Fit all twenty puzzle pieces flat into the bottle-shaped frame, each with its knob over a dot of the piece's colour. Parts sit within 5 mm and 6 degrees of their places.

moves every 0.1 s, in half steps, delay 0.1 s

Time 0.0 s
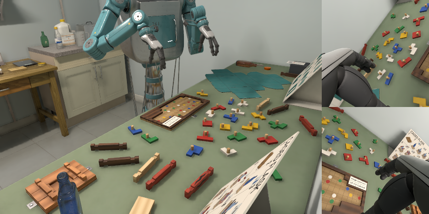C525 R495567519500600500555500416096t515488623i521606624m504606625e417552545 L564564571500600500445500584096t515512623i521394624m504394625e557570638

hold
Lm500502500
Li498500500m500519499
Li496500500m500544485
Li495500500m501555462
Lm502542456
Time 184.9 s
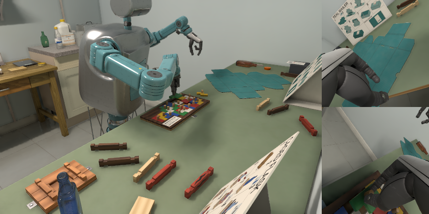C525 R518612542500600500533500594000t516536625i516559626m507544568e494567449 L557581636500600500405500531012t515473625i515434626m506456574e483565685

R500514500500494500500
R502526501499490502500
R500528500499492502500
R500520500e498504499
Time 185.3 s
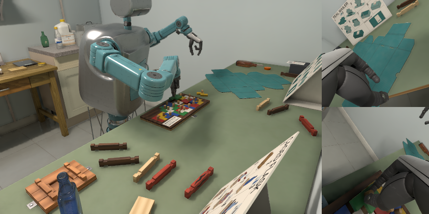C525 R517615542499600499530501596000t516536625i516559626m507544568e494569449 L557581636500600500405500531012t515473625i515434626m506456574e483565685

R500512500
hold
hold
hold
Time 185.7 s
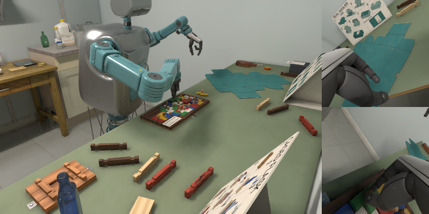C525 R518617542499600499528501596000t516536625i516559626m507544568e494569449 L557581636500600500405500531012t515473625i515434626m506456574e483564684

hold
Rt500506498
R500498500
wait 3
R500500500501502498500
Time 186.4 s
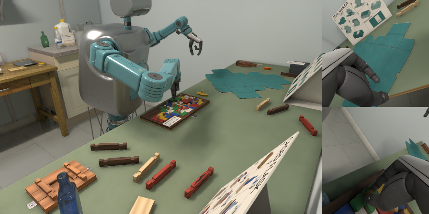C525 R517617542499600499528501596000t515536625i516559626m507544568e494569449 L557581636500600500405500531012t515473625i515434626m506456574e483564684

R498502499503506495500
R498504499504506493500
R500508500
R500510500
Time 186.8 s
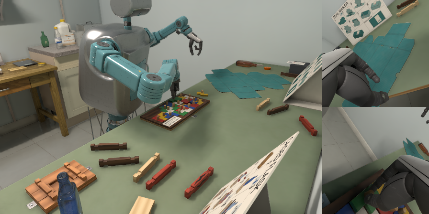C525 R517618542503600501531498595000t515536625i516559626m507544568e492571448 L557581636500600500405500531012t515473625i515434626m506456574e483564684

R500510500
R498510499
hold
R500502500
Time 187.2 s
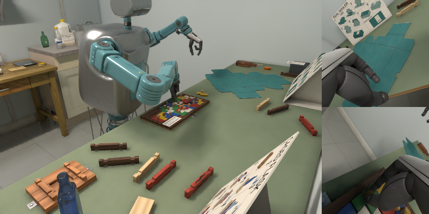C525 R517620542503600501531498595000t515536625i516559626m507544568e492572448 L557581636500600500405500531012t515473625i515434626m506456574e483564685

hold
hold
Rt500503499i500497499
Rt499500500i500499500
Rt500499500i500501500
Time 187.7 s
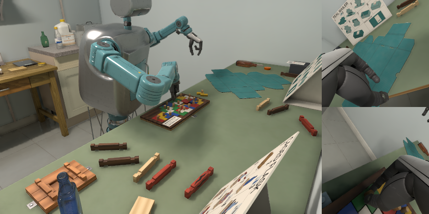C525 R517620542503600501531498595001t515535625i516559626m507544568e492572448 L557581636500600500405500531012t515473625i515434626m506456574e483564685

Rt500498500i500502500
Ri500503500
Rt501497500i500503500
Rt500494500i499506500m500500502
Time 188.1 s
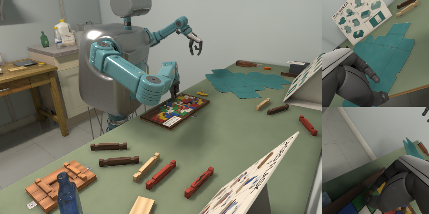C525 R517620542503600501531498595004t515533625i516561626m507544568e492572448 L557581636500600500405500531012t515473625i515434626m506456574e483564685

hold
Rm500500502
Rm500500502
Rm500500502
Rm500500502
Ri500499500m499500502
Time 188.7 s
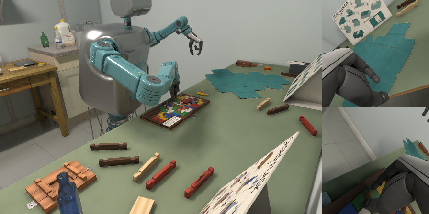C525 R517620542503600501531498595013t515528625i515567626m507544572e492572448 L557581636500600500405500531012t515473625i515434626m506456574e483564685

hold
R500488500m500500502
R500466500
R513458509
R536468527500498500500
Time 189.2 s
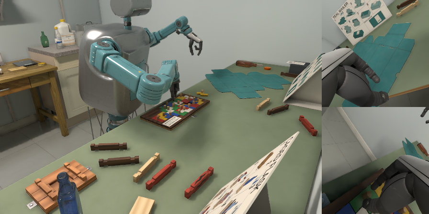C525 R517617542503600501531498595012t515528625i515566626m506544574e492570448 L557581636500600500405500531012t515473625i515434626m506456574e483565685

R557482541499496502500
R572490551499494502500
R578496557499494502500
R580498558500494500500
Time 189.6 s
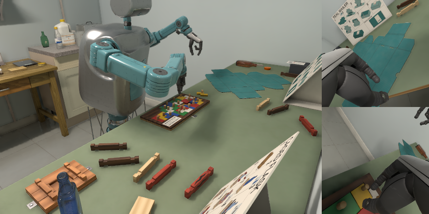C525 R528612549502600501529499596012t515528625i515566626m507544574e500567457 L557581636500600500405500531012t515473625i515434626m506456574e483564685

R581500556500494500500
R581502556500494500500
R579506555500496500500
R577512554500496500500
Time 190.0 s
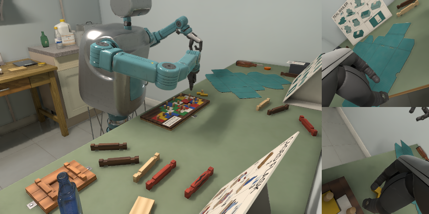C525 R545612561500600500524500597012t515528625i515566626m507544574e508566474 L557581636500600500405500531012t515473625i515434626m506456574e483564685

R567516548500496500500
R550518537500496500500e509492571
R531516522e505488544
R516508509
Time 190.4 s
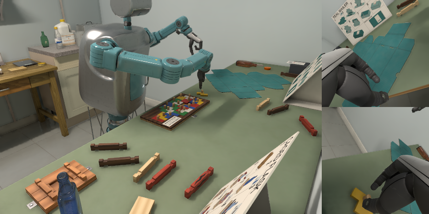C525 R559615572499600500521500598012t515528625i515566626m507544574e512566492 L557581636500600500405500531012t515473625i515434626m506456574e483564685

hold
hold
hold
hold
hold
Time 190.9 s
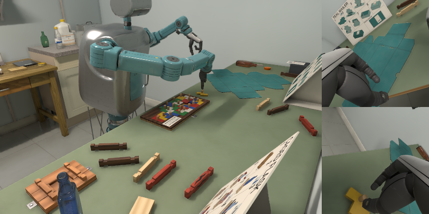C525 R561616573500600500521500598012t515528625i515566626m507544574e512565495 L557581636500600500405500531012t515473625i515434626m506456574e483565685

hold
R501502498
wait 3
R498514499t500506500i501493500
R498528499
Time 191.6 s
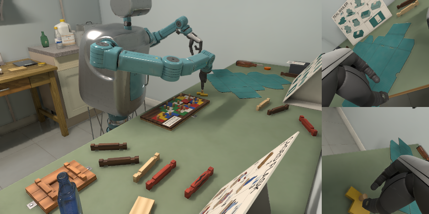C525 R561616572500600500521500598012t515528625i515566626m507544574e512566495 L557581636500600500405500531012t515473625i515434626m506456574e483565685

R500530500t500506500i501492500
R501522503t500506499i501492499
R499514502t500506499i500498499
Rt500504499i500495499m500499499
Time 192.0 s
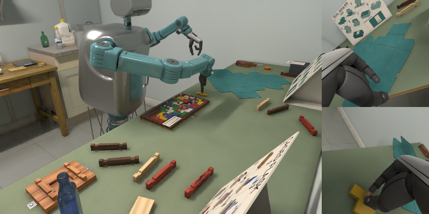C525 R561621572500600500521500598003t515533625i516558626m507544574e511569495 L557581636500600500405500531012t515473625i515434626m506456574e483565685

Rt501505498i501495498m500499497
hold
Rm500500497
Rm500500497
